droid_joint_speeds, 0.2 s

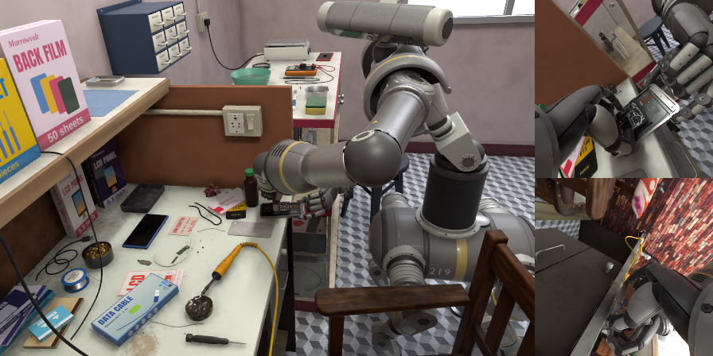R joints 39 -1 -72 113 -35 -45 -47, 479 241 756, 94 15 -31, -16 99 0, 39, tips 13 4 104, 13 74 105, 5 38 54, -8 35 48, -18 35 44. L joints -33 101 47 123 110 -42 -55, 543 247 761, -1 3 -100, -15 99 3, 22, tips 13 -15 91, 14 -64 92, 5 -37 57, -8 -35 51, -18 -34 46. Torso joints 91. Camera 370 1133 1386, 19 -84 -50, -98 -19 -6

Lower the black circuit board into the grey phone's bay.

[0.00, 0.00, 0.00, 0.00, 0.00, 0.00, 0.00, 0.70, 0.000, 0.000, 0.000, 0.000, 0.000, 0.000, 0.000, 0.000, 0.000, 0.000, 0.000, 0.000, 0.000, 0.000, 0.000, -0.05, 0.03, -0.03, -0.03, 0.00, 0.07, -0.04, 0.90, 0.000, 0.000, 0.000, 0.000, 0.000, 0.000, 0.000, 0.000, 0.000, 0.000, 0.000, 0.000, 0.000, 0.000, 0.000, 0.000]
